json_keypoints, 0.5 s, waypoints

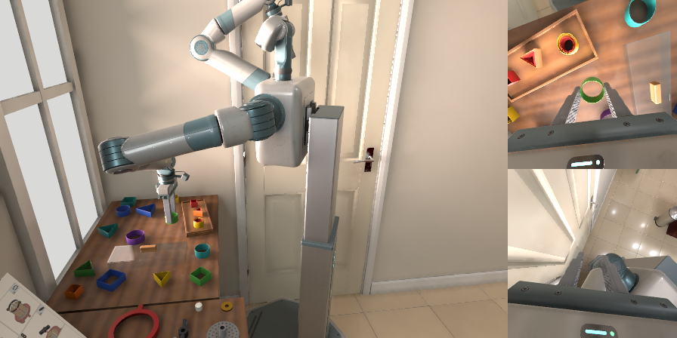R 108 -313 736, -32 -27 -91, -63 77 0, 41. L 509 137 95, 1 0 -100, -29 96 0, 53. Base. Camera -245 1166 807, 31 -87 -38, -94 -33 -2
{"right": {"points": [145.8, -281.6, 844.9, 127.0, -337.2, 735.8, 88.1, -289.7, 735.6]}, "left": {"points": [508.1, 136.9, 214.7, 498.4, 171.8, 94.6, 519.8, 102.1, 94.8]}, "base": [0.0, 0.0, 0.000]}

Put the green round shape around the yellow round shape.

{"right": {"points": [146.1, -281.8, 845.1, 127.5, -337.2, 735.9, 88.8, -289.4, 735.6]}, "left": {"points": [423.1, 66.6, 202.7, 412.8, 100.6, 82.7, 434.2, 32.7, 82.7]}, "base": [-0.4, 0.0, -0.001]}
